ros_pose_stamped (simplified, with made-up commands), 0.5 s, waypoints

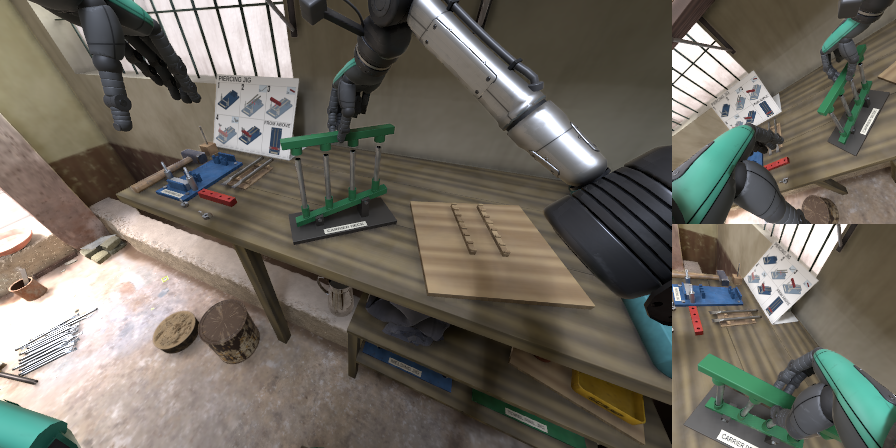R 623 115 1085, -10 18 -98, 90 44 -1, 16, tips 15 31 124, 24 62 126, 6 62 125, -10 43 56, -22 42 51. L 440 311 1180, 0 0 -100, -100 0 0, 96, tips 15 12 123, 21 -106 124, 4 -106 125, -13 -107 122, -28 -104 102. Base. Camera 164 19 1258, 73 18 -66, 20 -98 -4
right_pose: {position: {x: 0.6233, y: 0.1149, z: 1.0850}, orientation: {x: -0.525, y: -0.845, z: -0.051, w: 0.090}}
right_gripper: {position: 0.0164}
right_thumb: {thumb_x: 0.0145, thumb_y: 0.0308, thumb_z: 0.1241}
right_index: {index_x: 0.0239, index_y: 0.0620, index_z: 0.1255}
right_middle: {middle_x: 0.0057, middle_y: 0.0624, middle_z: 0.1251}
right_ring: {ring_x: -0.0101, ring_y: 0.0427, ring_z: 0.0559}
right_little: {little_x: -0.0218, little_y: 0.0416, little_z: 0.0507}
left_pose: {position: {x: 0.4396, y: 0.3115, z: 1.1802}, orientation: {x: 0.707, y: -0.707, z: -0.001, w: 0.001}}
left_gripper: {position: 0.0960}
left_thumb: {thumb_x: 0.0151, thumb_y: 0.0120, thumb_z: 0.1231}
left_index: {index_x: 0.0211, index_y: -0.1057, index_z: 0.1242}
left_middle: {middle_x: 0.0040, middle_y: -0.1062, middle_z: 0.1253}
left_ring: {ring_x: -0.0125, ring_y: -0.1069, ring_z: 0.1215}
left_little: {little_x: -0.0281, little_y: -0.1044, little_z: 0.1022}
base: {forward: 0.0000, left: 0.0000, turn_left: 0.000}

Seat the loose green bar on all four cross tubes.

right_pose: {position: {x: 0.6242, y: 0.1156, z: 1.0816}, orientation: {x: -0.528, y: -0.843, z: -0.057, w: 0.085}}
right_gripper: {position: 0.0016}
right_thumb: {thumb_x: 0.0169, thumb_y: 0.0501, thumb_z: 0.1172}
right_index: {index_x: 0.0218, index_y: 0.0518, index_z: 0.1217}
right_middle: {middle_x: 0.0054, middle_y: 0.0527, middle_z: 0.1212}
right_ring: {ring_x: -0.0106, ring_y: 0.0423, ring_z: 0.0560}
right_little: {little_x: -0.0214, little_y: 0.0416, little_z: 0.0507}
left_pose: {position: {x: 0.4392, y: 0.3116, z: 1.1807}, orientation: {x: 0.707, y: -0.707, z: 0.000, w: 0.000}}
base: {forward: 0.0000, left: 0.0001, turn_left: 0.000}
